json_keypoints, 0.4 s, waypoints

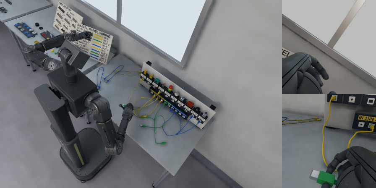R 389 -144 41, 3 59 -81, 100 -4 0, 5, tips 15 25 91, 18 47 93, 5 38 53, -8 35 47, -18 35 43. L 506 401 388, 55 -79 -26, -82 -57 0, 14, tips 14 -21 90, 14 -58 91, 5 -37 62, -9 -33 56, -18 -33 50. Base. Camera -280 -700 1390, 51 33 -79, 66 -74 13
{"right": {"points": [386.2, -214.7, 137.7, 376.9, -143.8, 40.5, 401.6, -144.9, 40.6], "thumb": [14.5, 25.2, 90.7], "index": [17.7, 47.5, 92.8], "middle": [5.2, 37.6, 52.8], "ring": [-8.0, 35.1, 47.1], "little": [-18.0, 34.7, 42.8]}, "left": {"points": [439.2, 495.8, 419.7, 491.7, 391.2, 388.3, 519.5, 410.6, 388.3], "thumb": [13.8, -20.8, 90.5], "index": [14.1, -58.0, 91.3], "middle": [5.5, -36.5, 62.3], "ring": [-8.8, -33.2, 55.5], "little": [-18.1, -32.9, 50.1]}, "base": [0.0, 0.0, 0.000]}

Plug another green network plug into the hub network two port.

{"right": {"points": [357.9, -280.3, 236.6, 356.8, -199.0, 147.7, 376.6, -202.2, 146.9], "thumb": [15.6, 33.6, 86.8], "index": [17.4, 37.1, 86.5], "middle": [5.2, 37.6, 52.7], "ring": [-8.5, 35.7, 47.0], "little": [-17.5, 34.2, 43.2]}, "left": {"points": [438.8, 495.3, 420.1, 491.3, 390.7, 388.5, 519.1, 410.2, 388.6], "thumb": [13.6, -20.6, 90.5], "index": [13.9, -58.0, 91.3], "middle": [5.5, -36.6, 62.6], "ring": [-8.8, -33.3, 55.7], "little": [-17.9, -32.9, 50.1]}, "base": [0.0, 0.1, 0.000]}
